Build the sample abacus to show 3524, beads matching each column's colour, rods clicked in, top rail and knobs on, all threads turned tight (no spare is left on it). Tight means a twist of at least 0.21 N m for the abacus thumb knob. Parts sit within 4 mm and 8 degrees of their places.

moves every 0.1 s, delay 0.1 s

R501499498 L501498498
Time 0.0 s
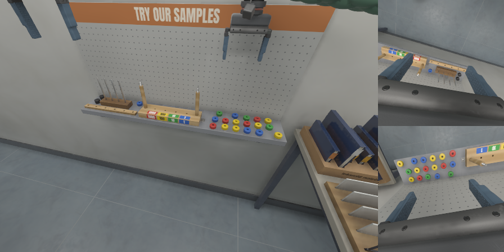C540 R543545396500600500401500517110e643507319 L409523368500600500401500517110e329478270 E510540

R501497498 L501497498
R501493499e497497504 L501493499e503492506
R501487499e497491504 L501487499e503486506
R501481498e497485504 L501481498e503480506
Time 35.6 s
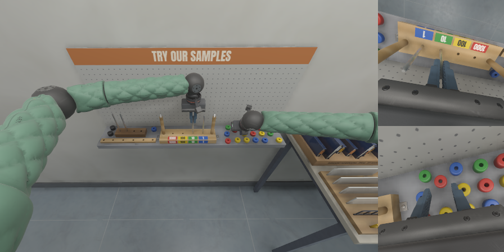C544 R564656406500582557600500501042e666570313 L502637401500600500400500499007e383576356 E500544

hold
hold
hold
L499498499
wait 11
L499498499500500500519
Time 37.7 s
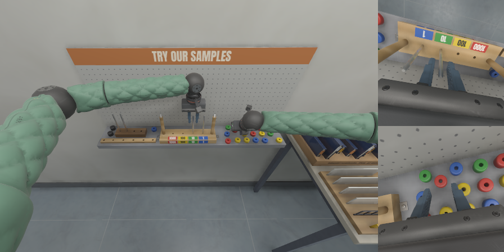C544 R564656406500582557600500501042e667570313 L502637401500600500400500499026e383576356 E500544

L498479499
L498465499
L497457499
L487462500e494482500
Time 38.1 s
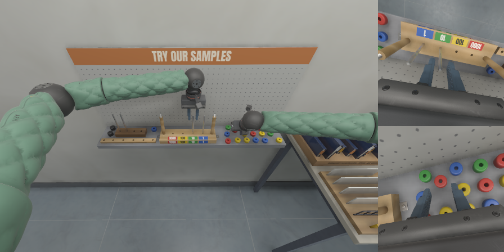C544 R564656406500582557600500501042e667570313 L502632400500600500400500499026e382573357 E500544

L473476500
L457486501
L446492502
L440496502e459498477
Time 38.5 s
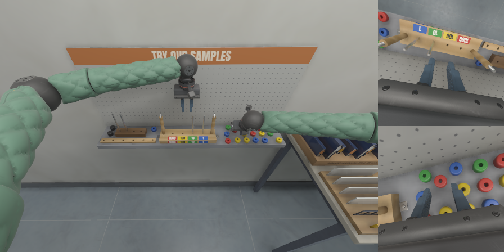C544 R564656406500582557600500501042e666570313 L491618401500600500400500499026e374567353 E500544

L441498502e461497476
L440500502
L442501502
L441502503
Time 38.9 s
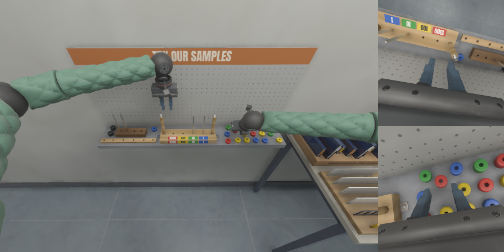C544 R564656406500582557600500501042e667570313 L467617402500600500400500499026e356565342 E500544

L440501503e469499473
L439502502e470498472
L441502502e472499472
L441504502e474501472
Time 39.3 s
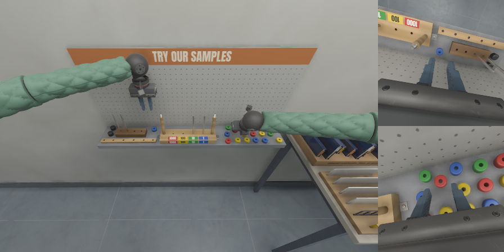C544 R565656406500582557600500501042e667570313 L443619404500600500400500499026e340565329 E500544

L441505502e477502473
L447507502e481501477
L454507502
L466505501
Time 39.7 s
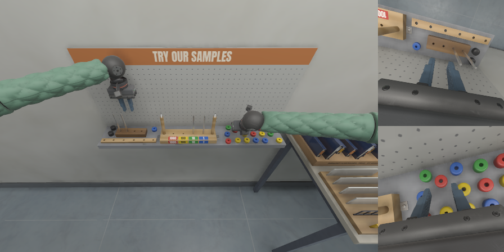C544 R565656406500582557600500501042e668570313 L419621405500600500400500499026e329564316 E500544

L480502500
L491501500
hold
L500499499
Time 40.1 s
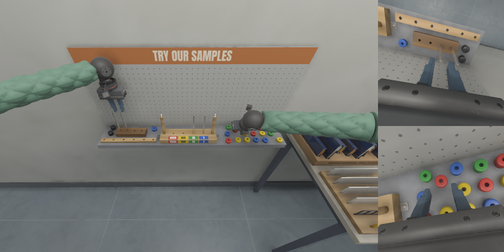C544 R565655406500582557600500501042e668570313 L409623406500600500400500499026e325564310 E500544

hold
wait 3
L501498498
hold
L501498499
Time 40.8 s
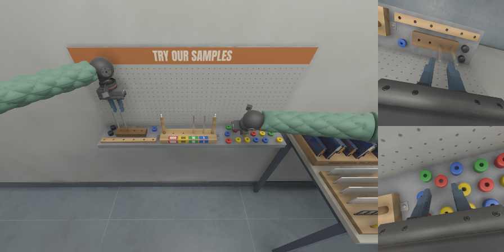C544 R565655406500582557600500501042e668570313 L409623406500600500400500499026e325564310 E500544

hold
hold
L501506499
L501515499
L501526499
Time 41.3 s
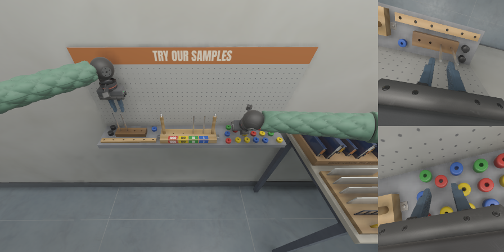C544 R565655406500582557600500501042e668570313 L409624406500600500400500499026e325564310 E500544

L500530500
L500525499
L500516499
L501506499
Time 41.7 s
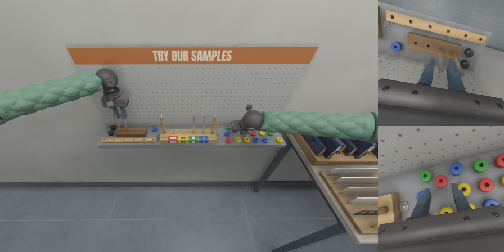C544 R565655406500582557600500501042e668570313 L409635406500600500400500499026e326569310 E500544

hold
hold
L500499499500500500474
hold
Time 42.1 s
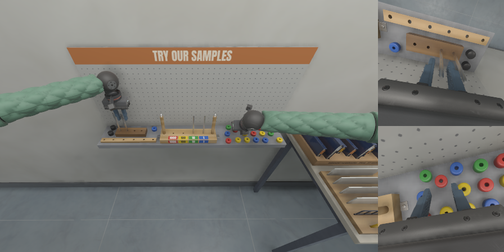C544 R565655406500582557600500501042e668570313 L409637406500600500400500499026e326570310 E500544

hold
hold
hold
hold
L500496499e504497506
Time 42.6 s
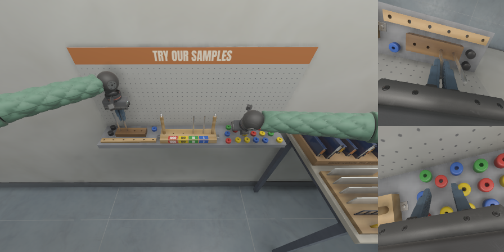C544 R565655406500582557600500501042e668570313 L409638406500600500400500499007e326570310 E500544

L500489499
L501480499
L502471498
L505467497
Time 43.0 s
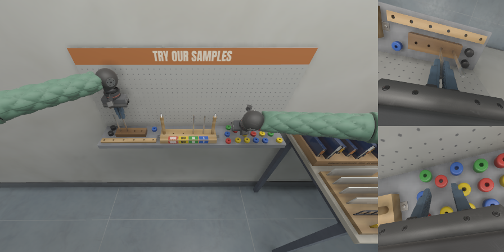C544 R565656406500582557600500501042e668570313 L409633406500600500400500499007e326568310 E500544

L518475493
L533489489
L547497486e519503525
L552500484e522505527
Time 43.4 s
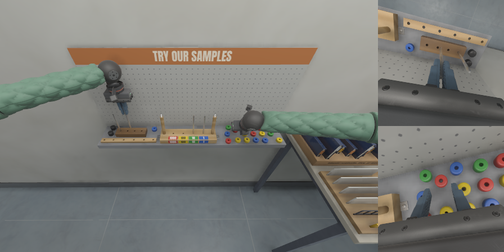C544 R565656406500582557600500501042e668570313 L419625403500600500400500499007e328566313 E500544

L556500482e526506530
L557501481e528507531
L556500482e529507531
L555500484e533510532
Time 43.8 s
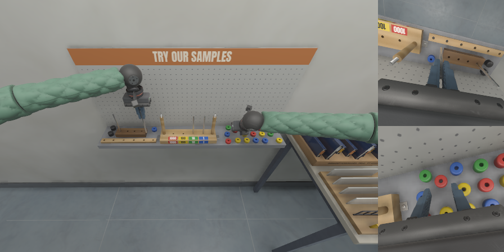C544 R565656406500582557600500501042e668570313 L439626397500600500400500499007e336568323 E500544

L557501489e537509534
L557504495e541509535
L556504504e546509536
L554504511e549509535
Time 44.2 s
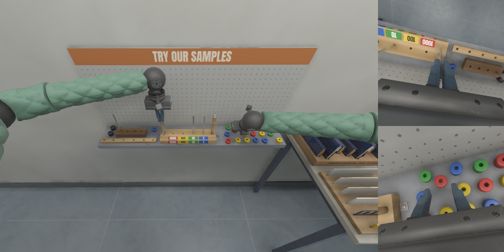C544 R564656406500582557600500501042e667570313 L466628393500600500400500499007e350570337 E500544

L549503515e547508531
L540502515e541505525
L528501511
L516500507
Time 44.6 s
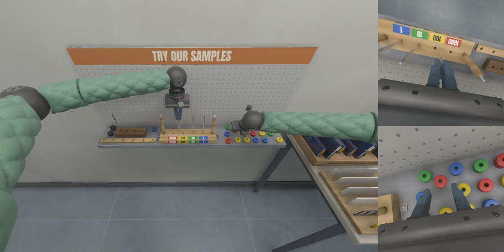C544 R564656406500582557600500501042e667570313 L483629398500600499400500499007e367572349 E500544

L507499502
hold
L499498499
hold
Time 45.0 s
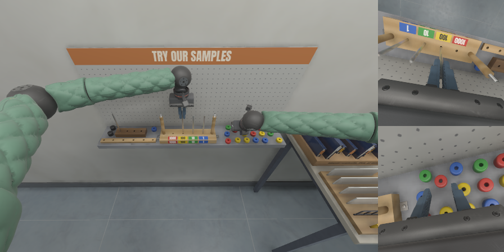C544 R564656406500582557600500501042e667570313 L488629401500600500400500499007e371572351 E500544

hold
hold
L498499499
hold
hold
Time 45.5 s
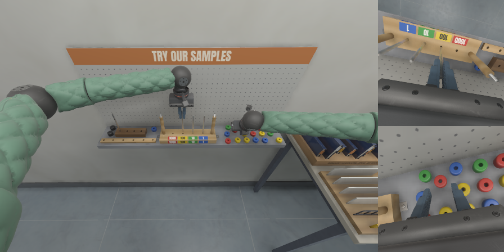C544 R564656406500582557600500501042e667570313 L488630401500600500400500499007e371572351 E500544

hold
L499500498
L499503498
L499506498
L499508499
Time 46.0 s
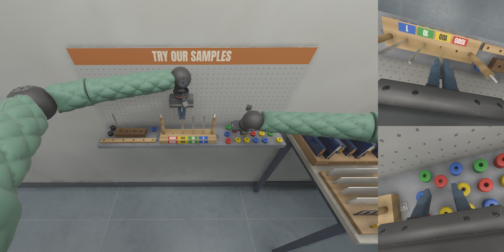C544 R564656406500582557600500501042e667570313 L488631401500600500400500499007e371573351 E500544

L499511499
L499514499
L499515499
L499513499
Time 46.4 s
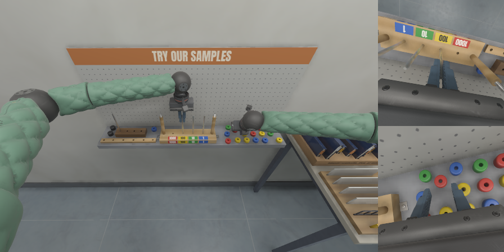C544 R564656406500582557600500501042e667570313 L488636401500600500400500499007e371576351 E500544

L499508498
L498507498
L498504499
L498501499
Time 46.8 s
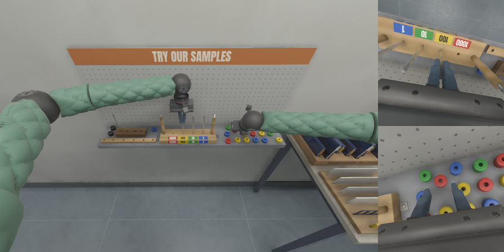C544 R564656406500582557600500501042e667570313 L488637401500600500400500499007e372577351 E500544

L499498498
L499496498
L499495498
hold
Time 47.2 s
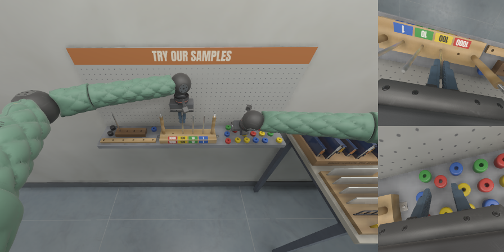C544 R564656406500582557600500501042e667570313 L488637401500600500400500499007e372577350 E500544

hold
L499498498
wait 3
L499499499
hold
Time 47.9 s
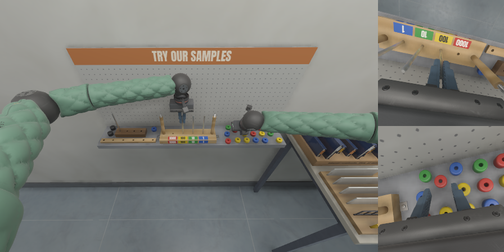C544 R564656406500582557600500501042e667570312 L488637400500600500400500499007e371577350 E500544

hold
hold
L499499499500500500519
hold
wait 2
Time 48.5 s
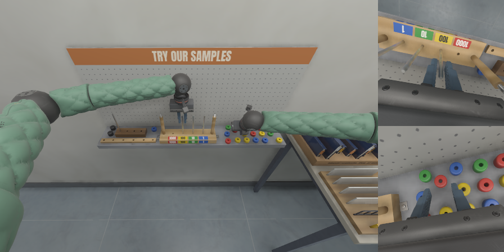C544 R564656406500582557600500501042e667570313 L488637401500600500400500499017e372577351 E500544

L499496499
L499487498
L499476498
L499464499
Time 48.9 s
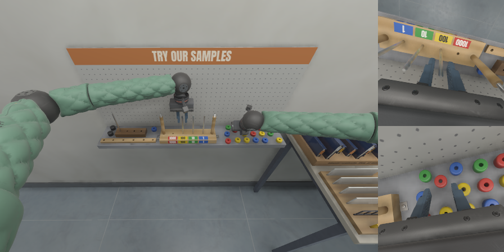C544 R564656406500582557600500501042e667570313 L488635401500600500400500499026e372576351 E500544

L496459499
L487468499e494485499
L475481501
L460493502
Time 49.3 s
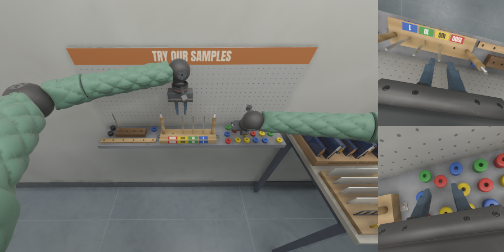C544 R564656406500582557600500501042e667570313 L486621401500600500400500499026e369570351 E500544

L447498502
L442501502e464501475
L442501502e465499474
L442502502e468499474
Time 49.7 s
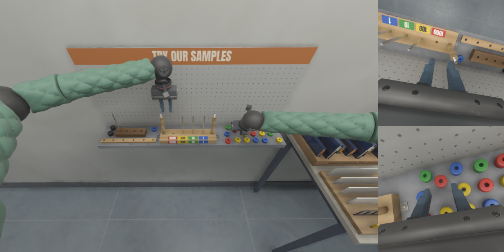C544 R564656406500582557600500501042e667570313 L467620402500600500400500499026e355568341 E500544

L444502502e469500473
L443501503e470500472
L443501502e473499473
L442501502e475499473
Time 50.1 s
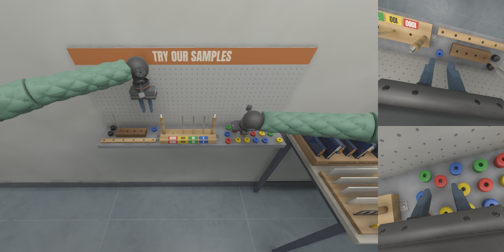C544 R565656406500582557600500501042e668570313 L446621403500600500400500499026e340567328 E500544

L441502502e477500473
L442502503e479500474
L444501503e482498477
L449501502
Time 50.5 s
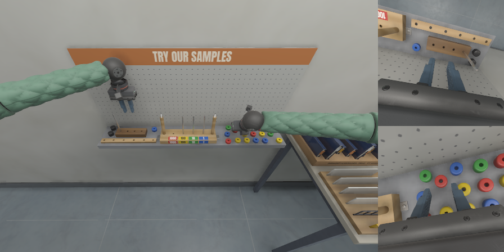C544 R565656406500582557600500501042e668570313 L419623405500600500400500499026e329566315 E500544

L456500501
L470500501
L482499500
L493499500
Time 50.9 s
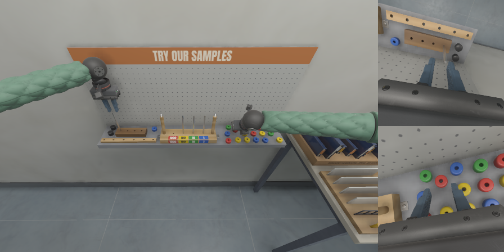C544 R565655406500582557600500501042e668570313 L401623406500600500400500499026e322565306 E500544

hold
hold
hold
hold
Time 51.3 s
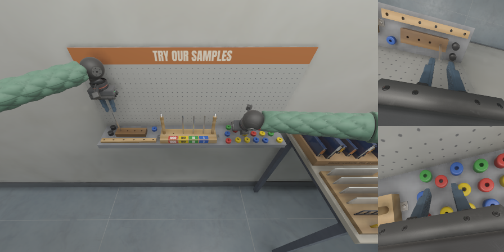C544 R565655406500582557600500501042e668570313 L399623406500600500400500499026e322565305 E500544

hold
L501498498
L502498499
L502498499
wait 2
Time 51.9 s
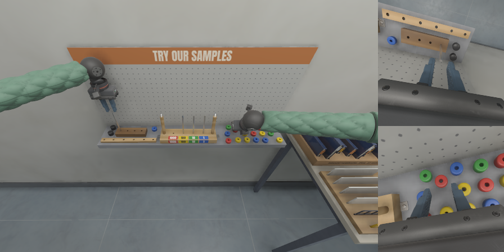C544 R565655406500582557600500501042e668570313 L399623406500600500400500499026e322565305 E500544

L500499499
L500506499
L500515499
L501525499
L501530499e506510507
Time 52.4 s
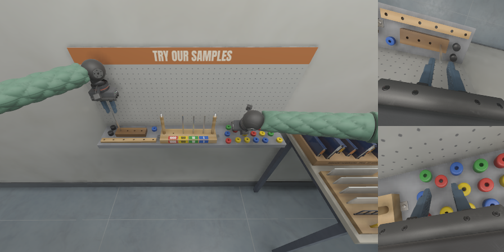C544 R565655406500582557600500501042e668570313 L399626406500600500400500499026e322566305 E500544

L500526499
L500515499
L500507498
hold
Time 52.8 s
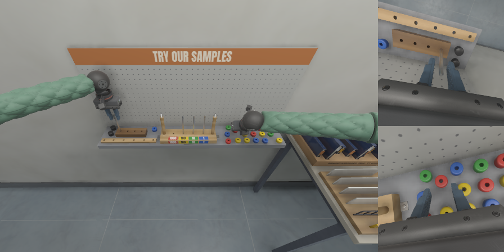C544 R565656406500582557600500501042e668570313 L399638406500600500400500499026e323569305 E500544

hold
L501498499500500500474
hold
hold
hold
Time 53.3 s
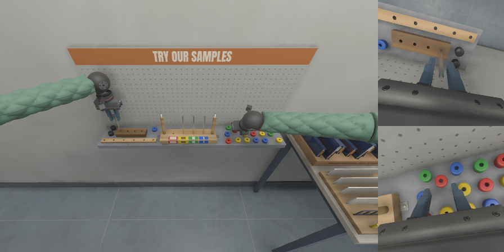C544 R565656406500582557600500501042e668570313 L399638406500600500400500499026e323570305 E500544

hold
hold
L500497499
L500490499
L500481499
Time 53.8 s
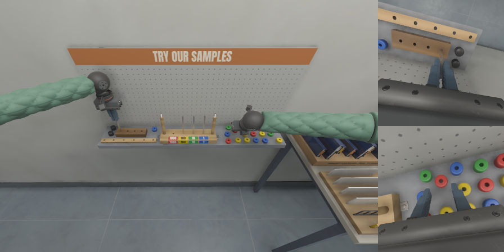C544 R565656406500582557600500501042e668570313 L399638406500600500400500499007e323570305 E500544

L501471498
L505467498
L518476495
L532488491e512498519
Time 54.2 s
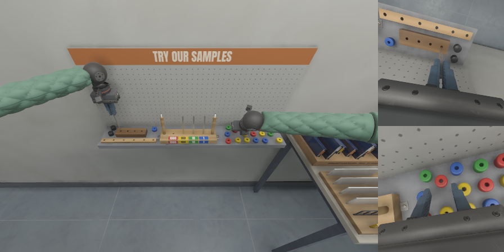C544 R565656406500582557600500501042e668570313 L400627406500600500400500499007e322567305 E500544

L545496488
L552498487
L556500485
L556500485e524507530
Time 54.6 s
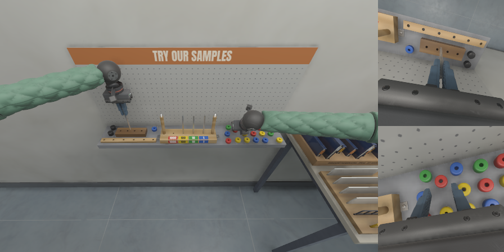C544 R565655406500582557600500501042e668570313 L420625401500600500400500499007e327566312 E500544

L555500485e526505531
L556500485e530506533
L557501485e532510533
L557501487e535509534
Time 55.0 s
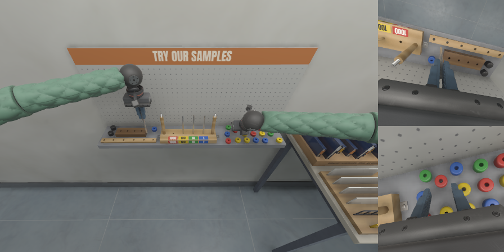C544 R565656406500582557600500501042e668570313 L443626395500600500400500499007e336569324 E500544

L556502492e537509534
L554503499e542509535
L546505510e540510531
L535506518e536508526
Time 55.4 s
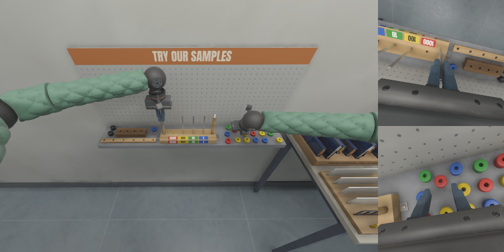C544 R564656406500582557600500501042e667570313 L466628394500600500400500499007e350571337 E500544

L521504518
L511501512
L503499505
L499499501
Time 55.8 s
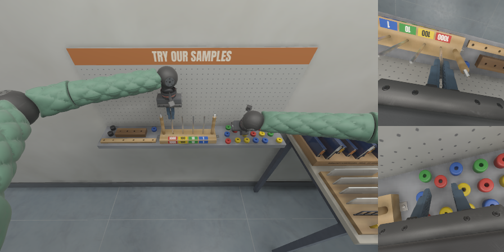C544 R564656406500582557600500501042e667570313 L474630400500600499400500499007e360573344 E500544

hold
hold
hold
hold
hold
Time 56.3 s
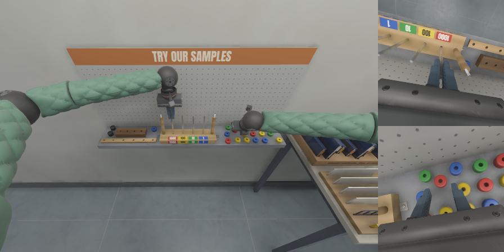C544 R564656406500582557600500501042e667570313 L474630401500600500400500499007e361573345 E500544

L497499499
hold
hold
hold
L500500498
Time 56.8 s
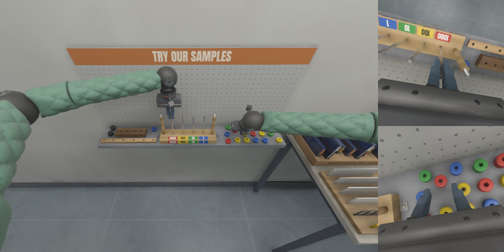C544 R564656406500582557600500501042e667570313 L474630401500600500400500499007e361573344 E500544

L500502498
L499505498
L499507499
L499511499
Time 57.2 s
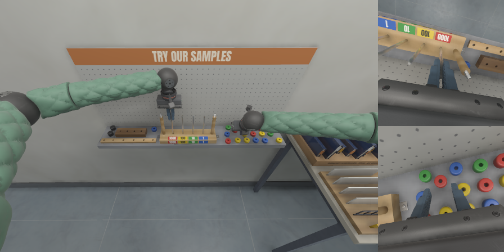C544 R564656406500582557600500501042e667570313 L474632400500600500400500499007e360574344 E500544

L499514499
L499515499
L499512498
L499508498
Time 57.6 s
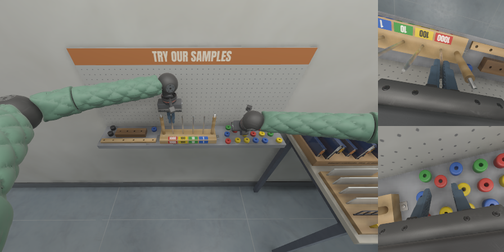C544 R564656406500582557600500501042e667570313 L474637401500600500400500499007e361577344 E500544

hold
L499505499
L499502499
L498499499
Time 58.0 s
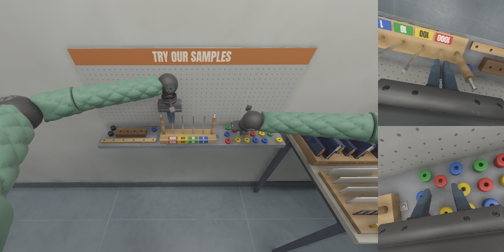C544 R564656407500582557600500501042e667570314 L474637401500600500400500499007e361577345 E500544

L498496498
hold
hold
hold
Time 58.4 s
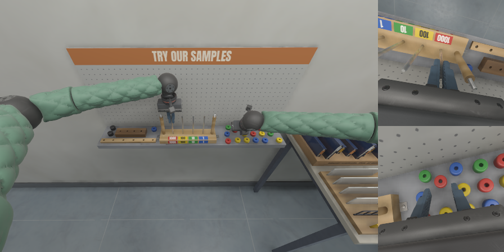C544 R564656406500582557600500501042e667570313 L474637400500600500400500499007e361577343 E500544

hold
hold
L499498498
hold
hold
hold
L499499499
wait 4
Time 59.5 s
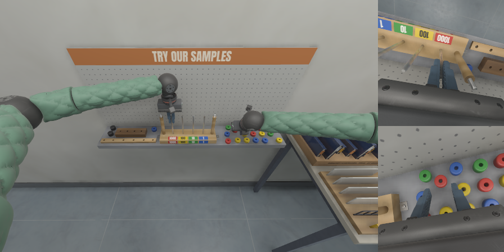C544 R564656406500582557600500501042e667570313 L474637401500600500400500499007e361577344 E500544

hold
hold
hold
L499499499500500500519
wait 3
L499497499
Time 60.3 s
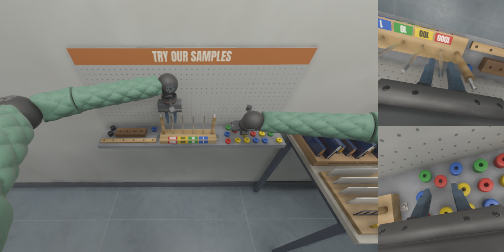C544 R564656406500582557600500501042e667570313 L474637401500600500400500499026e361577344 E500544

L499490498
L499480498
L499467499
L499458498500500500512
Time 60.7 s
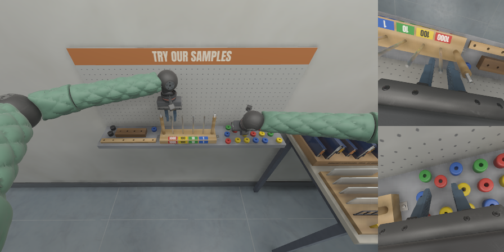C544 R564656406500582557600500501042e667570313 L474632400500600500400500499026e361576344 E500544

L495462490
L490470479e490488495
L484481468501503500500e483490489
L481487463501507500500
